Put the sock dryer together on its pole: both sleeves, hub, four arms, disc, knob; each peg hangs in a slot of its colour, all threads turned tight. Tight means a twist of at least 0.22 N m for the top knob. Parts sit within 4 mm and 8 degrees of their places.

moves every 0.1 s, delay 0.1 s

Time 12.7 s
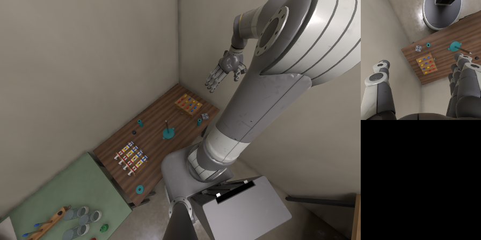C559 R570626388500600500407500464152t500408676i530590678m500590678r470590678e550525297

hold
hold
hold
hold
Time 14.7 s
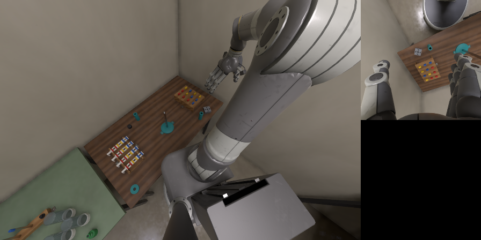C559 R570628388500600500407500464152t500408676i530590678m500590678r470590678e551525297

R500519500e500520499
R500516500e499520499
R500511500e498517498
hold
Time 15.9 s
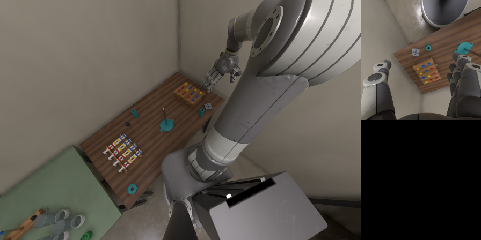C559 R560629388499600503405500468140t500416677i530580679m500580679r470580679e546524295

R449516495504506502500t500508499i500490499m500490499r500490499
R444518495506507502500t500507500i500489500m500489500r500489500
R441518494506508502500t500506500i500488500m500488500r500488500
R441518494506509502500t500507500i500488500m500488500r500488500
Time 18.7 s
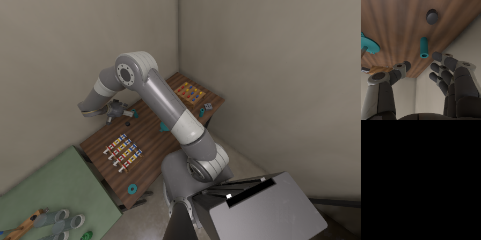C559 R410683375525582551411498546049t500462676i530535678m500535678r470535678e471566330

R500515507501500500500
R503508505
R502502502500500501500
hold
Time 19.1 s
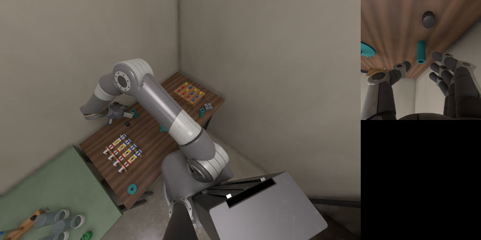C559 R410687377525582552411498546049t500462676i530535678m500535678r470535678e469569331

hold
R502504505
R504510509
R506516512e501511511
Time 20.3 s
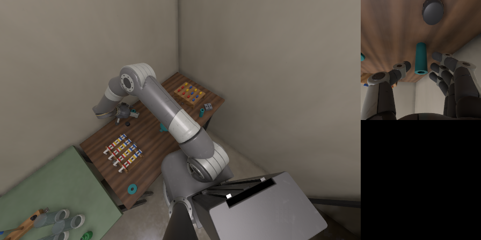C559 R414700385524582552411497546049t500462676i530535678m500535678r470535678e469577337

Rt500504500i500496500m500496500r500496500
Rt500511500i500488500m500488500r500488500
Rt500511500
Rt500511500i500489500m500489500r500489500
Rt500502500i500499500m500499500r500499500
Rt500504498i500499499m500498499r500499499
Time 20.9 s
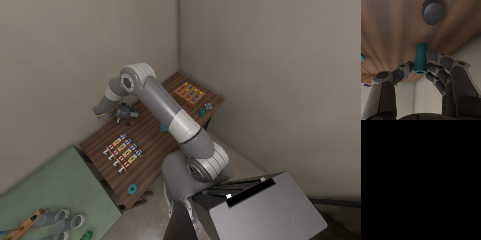C559 R414700385524582552411497546028t500473676i530523678m500524678r470523678e469577337

Rt500507497i500498499m500496498r500498499
Rt500508497m500495498
R501498500i500497499m500494498r500497499
R501489500t500505499m500493498
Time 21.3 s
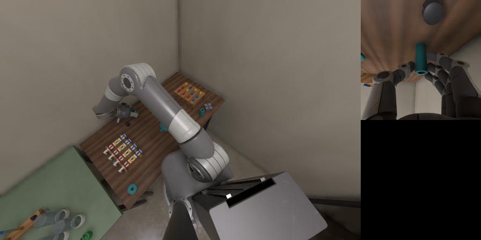C559 R414700385524582552411497546026t500476674i530521677m500525678r470521677e469577337

R503478499i500498500m500492498r500498500
R512468496500502500500
R522462493500503500500t500505499
R531459490500503500500i500499500m500491498r500499500e529462493
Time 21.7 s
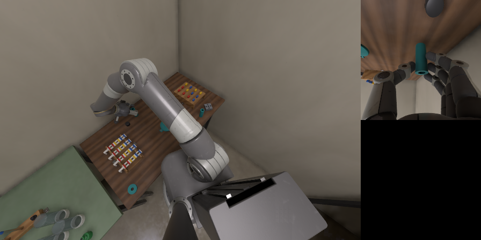C559 R417689384525582552412497547026t500476674i530520677m500525678r470519677e475566335

R537457488500504500500
R541457487499505499500t500506499i500499500r500499500
R542458487499505499500
R542459487499505499500i500499500r500499500
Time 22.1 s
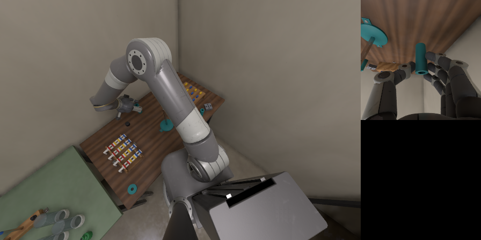C559 R433670379527582550414497552026t500476675i530519677m500525678r470519677e491548328

R542459487500506499500i500499500m500490498r500499500
R542459486500506499500
R542459486499506499500t500506498i500499500m500489497r500499500
R542459487499505499500
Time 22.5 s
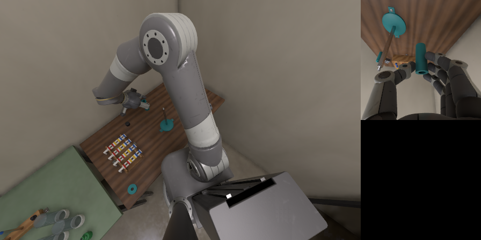C559 R452652373531582548418496558025t500477675i530518677m500525679r470518677e507533314

R542460487499505499500
R540463487500505499500
R537469488500504499500
R532483490499503499500
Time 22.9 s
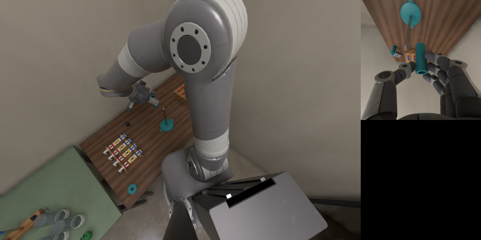C559 R470636367533582547422496563025t500477675i530517677m500525679r470517677e520523293

R525497492499503499500
R514508496
R504512499
R500509500
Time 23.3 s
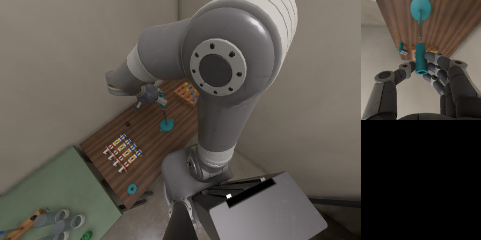C559 R479635364535582545424497565025t500477675i530517677m500525679r470517677e522523289

Ri500499500m500488497r500499500
hold
hold
R501504501501498502500
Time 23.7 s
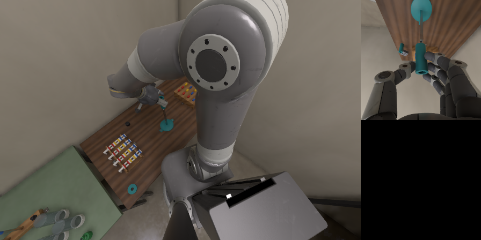C559 R479637364536582545424497565025t500477675i530517677m500525679r470517677e522523290

R502508500502496505500
R502511499502497504500
R501511499
R499511500
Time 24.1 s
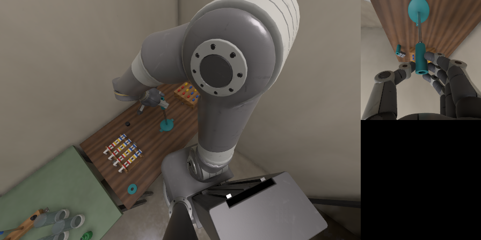C559 R479641364530582548422492562025t500477675i530516677m500525679r470516677e522523288

R500511500
R501513500
R500517500
R500527500
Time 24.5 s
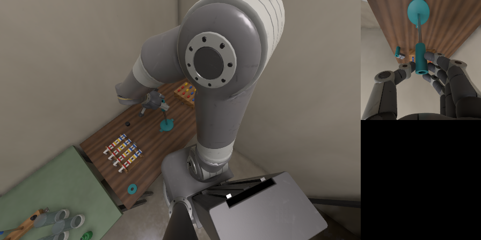C559 R479646364530582548422492562025t500477675i530516677m500525679r470516677e520524293

R500537500e488510535
R500541500
R500541500t500505499m500488496
R500540499
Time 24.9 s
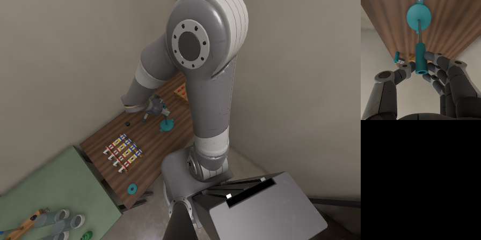C559 R479662364530582548422493562025t500477675i530516677m500525679r470516677e514529309

R500541499
R500541500
R500540500
R500540499
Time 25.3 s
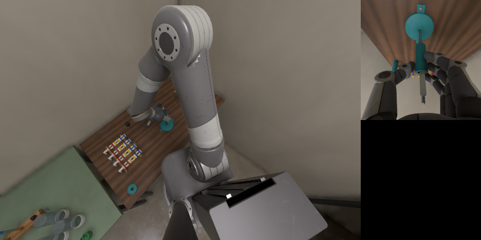C559 R479681364531582548422493562025t500476676i530516677m500524679r470516677e504539324

R500539499e480527529
R500528500
R500515500
R500507499
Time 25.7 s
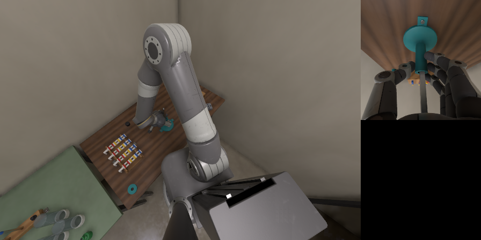C559 R479695364531582548422493562025t500476676i530516677m500524679r470516677e497548333

R500503500
hold
R501501500
hold
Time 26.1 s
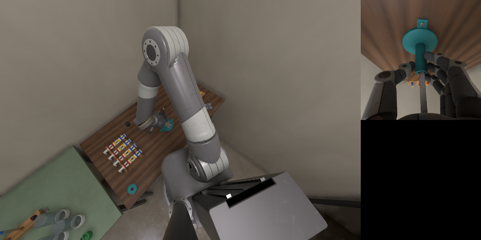C559 R479697364530582548422492562025t500476676i530516677m500524679r470516677e497549334

hold
Rt500504499m500492497
Rt500501500m500497499
Rt500499500i500501500m500501500r500501500
Rt500498500i500503500m500502500r500503500
Rt500496500i500504500m500503500r500504500
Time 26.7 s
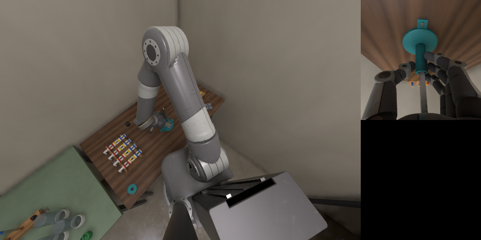C559 R479697364530582548422492562028t500475676i530517677m500527679r470517677e497549334

Rt500495500i500505500m500504500r500505500
Rt500490500i500513501m500508500r500513501
Rt500492500i500513501m500506499r500513501
hold
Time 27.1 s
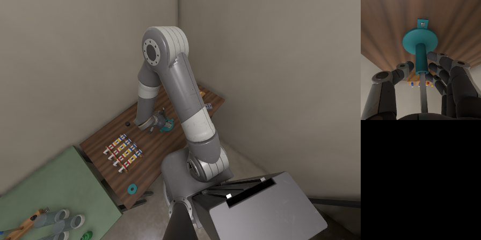C559 R479697364530582548422492562042t500467676i530528677m500533679r470528677e497549334

Rm500501499
Ri500502500r500502500
hold
hold
R494493493t500498500i500503500m500502500r500503500
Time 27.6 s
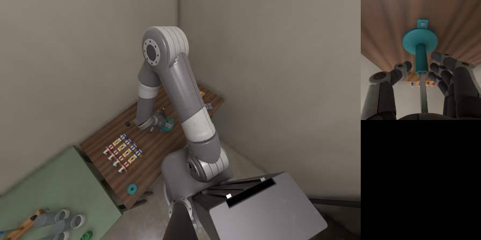C559 R479697364530582548422492562046t500465676i530533678m500534678r470533678e497549334

R487484486
R483475480t500498500
R482467479
R488454487500502499500
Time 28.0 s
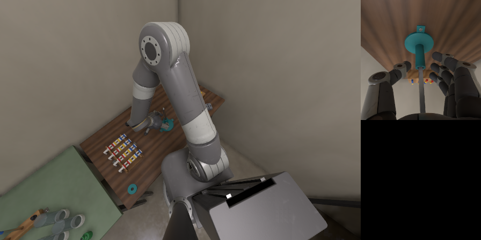C559 R472686356530582548422492562049t500463676i530535678m500536678r470535678e498542325

R496444496500504499500
R500439500499505499500
R501438501499505499500
R505439503499505499500
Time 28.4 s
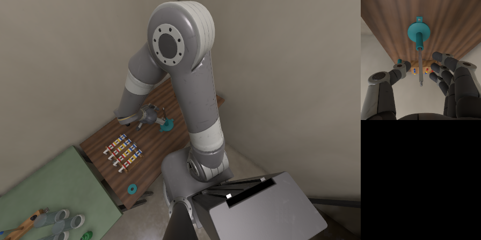C559 R471660355533582546425493566050t500463676i530536678m500536678r470536678e511529307

R512444506499505499500
R530461512499505499500
R546481518500506498500
R553503521500506498500
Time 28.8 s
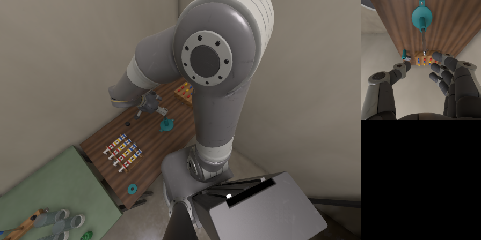C559 R483643360537582543430494571050t500463676i530536678m500536678r470536678e522523290

R553518521500506499500
R553526520500506499500
R552528519500505499500
R551528519500505499500
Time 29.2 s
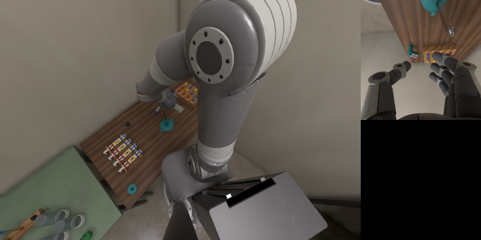C559 R507653369542582539437496577050t500463676i530536678m500536678r470536678e524523294

R551528518500505499500
R550530518500504499500e509508533
R548533518500504500500
R542536516500504500500
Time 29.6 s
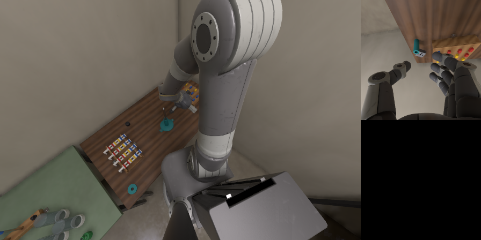C559 R529667377545582535442497582050t500463676i530536678m500536678r470536678e527527308

R534537512500503499500
R523536508501502499500
R513534506501502500500
R508526505
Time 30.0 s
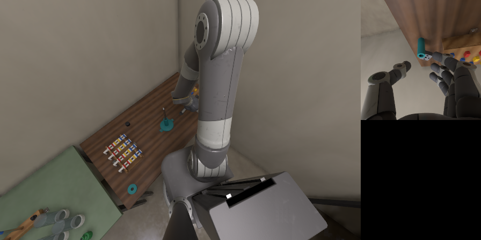C559 R540683381547582532446498584050t500463676i530536678m500536678r470536678e528535326

R507518505
R505509503
hold
hold
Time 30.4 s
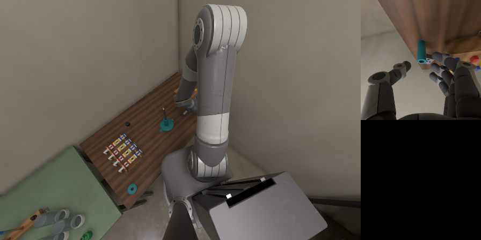C559 R542688382547582532446498584050t500463676i530536678m500536678r470536678e528538331

hold
hold
R503504503
R506510505
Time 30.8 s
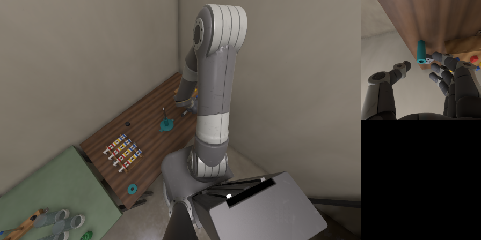C559 R543688383547582533446497584050t500463676i530536678m500536678r470536678e529539332

R509516507
R511520508
R511519508
R510517507
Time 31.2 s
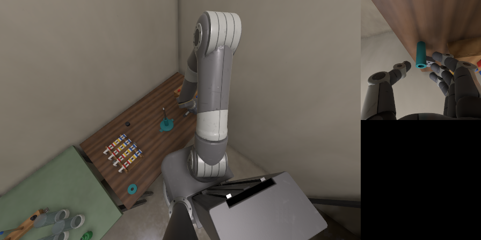C559 R547696386547582532446498584050t500463676i530536678m500536678r470536678e530545339

R508512505
R505508503
hold
hold
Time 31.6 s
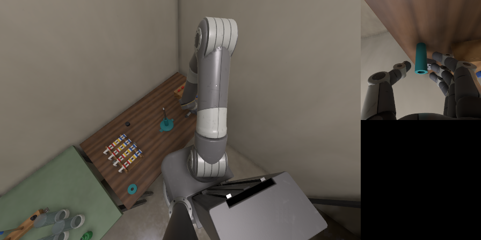C559 R549700387547582533446498584050t500463676i530536678m500536678r470536678e531548343

R500500500
hold
Rt500504500i500496500m500496500r500496500
Rt500512500i500489500m500488500r500489500
Ri500489500r500489500
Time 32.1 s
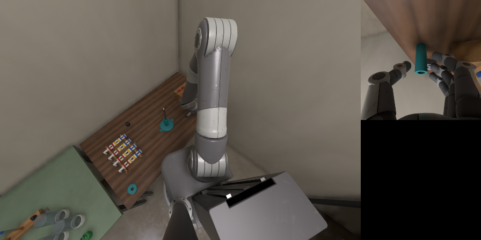C559 R549700387547582533446497584043t500466676i530532678m500532678r470532678e531548343

Rt500511500i500489500m500488500r500489500
Rt500502500i500499500m500499500r500499500
Rt500504498i500499499m500498499r500499499
Rt500508497i500499499m500496498r500499499
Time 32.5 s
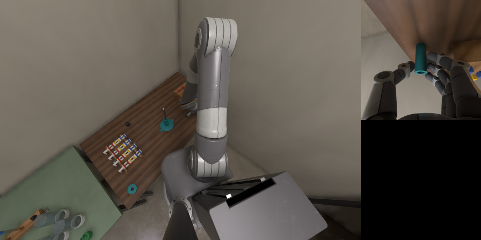C559 R549700387547582533446497584029t500473676i530525678m500526678r470525678e531548343

Ri500497499m500495498r500497499
R500498500t500507498i500497499m500493498r500497499
R499488500i500497500m500492498r500497500
R496477498m500491498
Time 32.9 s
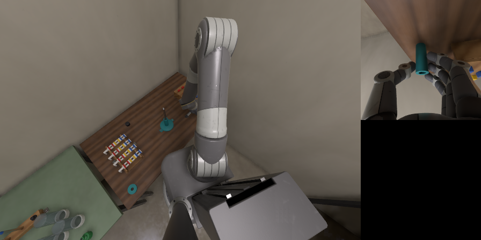C559 R549698387547582533446497584027t500476675i530522677m500527678r470522677e531546341

R486467495
R475462492t500506499i500499500r500499500
R465459489500499499500i500499500m500491498r500499500
R459458487m500490498
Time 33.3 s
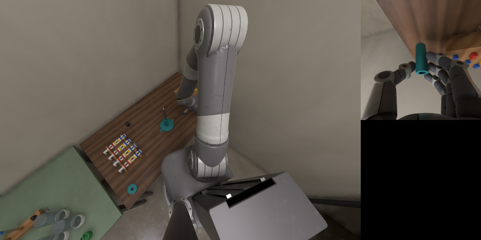C559 R539682384547582534445497584026t500477675i530520677m500527678r470520677e527535326

R456458486i500498500r500498500
R455459486499500500500t500507498m500489497
R455460486
R454460485
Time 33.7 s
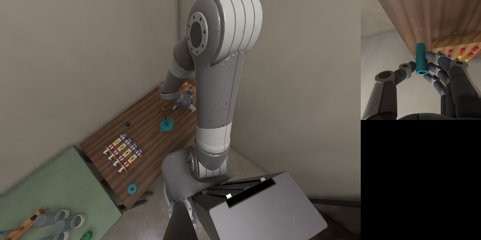C559 R520663378547582534445497583026t500477675i530519677m500527679r470519677e524527309

R454460485499499500500
R454459486i500499500m500488497r500499500
R454459486
R455461486
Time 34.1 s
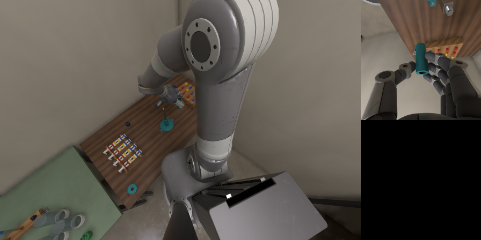C559 R500645371546582534444497582026t500477675i530518677m500527679r470518677e522524297

R456464486500500500500
R458469487
R464482489
R472496492499500500500
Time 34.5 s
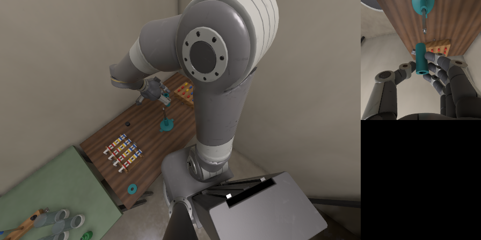C559 R482633366546582535443497582026t500477675i530518677m500527679r470518677e520524295

R484508496e494504516
R495514498
R500510500
R500503500m500487496
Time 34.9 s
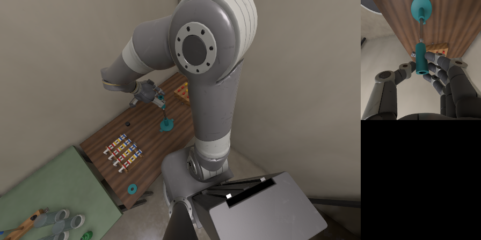C559 R478637364546582534443498582026t500477675i530518677m500527679r470518677e518525300

hold
hold
R502502499503497502500
R502504499505495504500
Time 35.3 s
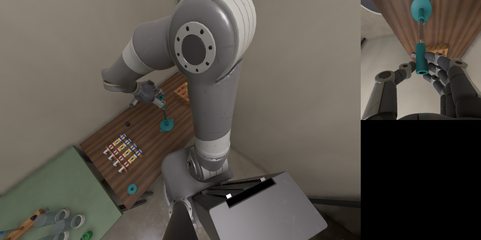C559 R478637364544582536442496581026t500477675i530518677m500527679r470518677e519525298

R502504498
R501506499501499501500
R500509501
R500511500
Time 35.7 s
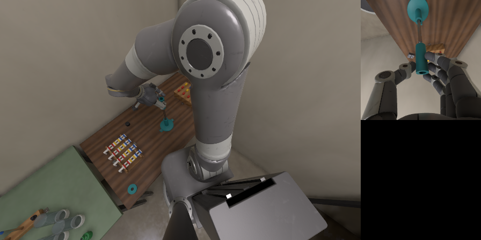C559 R479640364541582540440492579026t500477675i530518677m500527679r470518677e519524297

R500511500
R500511500
R500513500
R500517500
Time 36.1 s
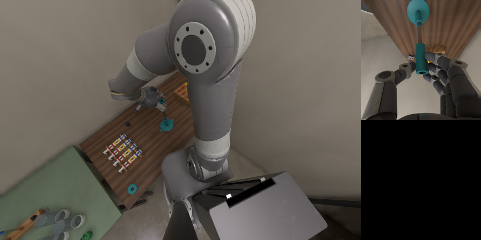C559 R479646364541582540440492579026t500477675i530518677m500527679r470518677e517526301

R500525500
R500533500
R500536500
R500536500
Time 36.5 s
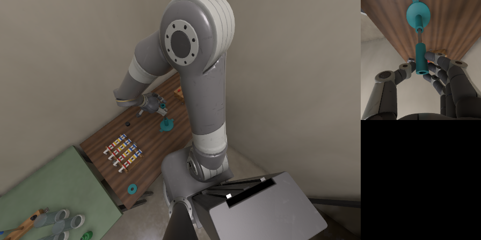C559 R479659364542582540440492580026t500477675i530518677m500526679r470518677e512530311

R500536499
R500535499e487517526
R500526500
R500515500
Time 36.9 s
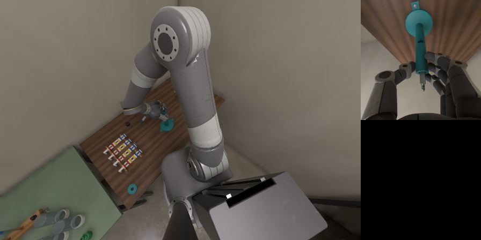C559 R479673364542582540440492579025t500477675i530518677m500526679r470518677e506537321

R500506499
R500503500
hold
hold
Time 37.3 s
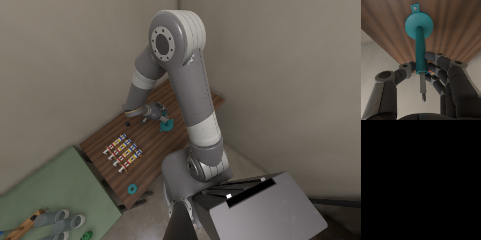C559 R479675364541582540440492579025t500477675i530518677m500526679r470518677e505538323

Rt500504499m500490497
Rt500501500m500497499
Rt500499500i500501500m500501500r500501500
Rt500498500i500503500m500502500r500503500
Rt500497500i500504500m500503500r500504500
Rt500496500i500505500m500504500r500505500
Rt500489500i500512501m500508499r500512501
